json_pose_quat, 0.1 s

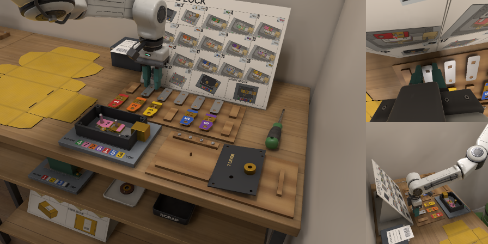R 901 126 880, 0 0 -100, 7 -100 0, 25. Base. Camera 155 -299 1368, 74 31 -60, 41 -91 4
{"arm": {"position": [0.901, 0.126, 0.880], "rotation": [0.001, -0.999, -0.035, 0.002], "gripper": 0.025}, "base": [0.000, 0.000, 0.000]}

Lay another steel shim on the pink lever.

{"arm": {"position": [0.896, 0.126, 0.911], "rotation": [0.001, -1.000, -0.019, 0.002], "gripper": 0.000}}
